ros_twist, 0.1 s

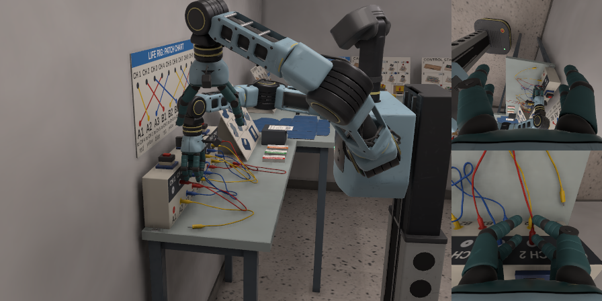R 547 -87 131, -1 0 -100, 9 100 0, 14, tips 18 -14 132, 19 16 131, -19 16 131, -19 -16 131. L 439 275 403, 2 -21 -98, 100 8 0, 112, tips 19 66 131, 19 -66 131, -19 -66 131, -19 66 131. Base. Camera 289 1290 638, 11 -95 -29, -99 -11 -1

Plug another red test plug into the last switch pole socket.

right_twist: {linear: {x: -0.057, y: -0.231, z: 0.008}, angular: {x: 0.05, y: 0.06, z: -0.10}}
right_gripper: {position: 0.005}
right_thumb: {thumb_x: 0.000, thumb_y: 0.028, thumb_z: 0.010}
right_index: {index_x: 0.000, index_y: -0.020, index_z: 0.000}
right_middle: {middle_x: 0.000, middle_y: -0.021, middle_z: 0.001}
right_ring: {ring_x: 0.000, ring_y: 0.031, ring_z: 0.000}
left_twist: {linear: {x: 0.000, y: 0.000, z: 0.000}, angular: {x: 0.00, y: 0.00, z: 0.00}}
left_gripper: {position: 0.112}
left_thumb: {thumb_x: 0.000, thumb_y: 0.000, thumb_z: 0.000}
left_index: {index_x: 0.000, index_y: 0.000, index_z: 0.000}
left_middle: {middle_x: 0.000, middle_y: 0.000, middle_z: 0.000}
left_ring: {ring_x: 0.000, ring_y: 0.000, ring_z: 0.000}
cmd_vel: {linear: {x: 0.000, y: 0.000}, angular: {z: 0.00}}
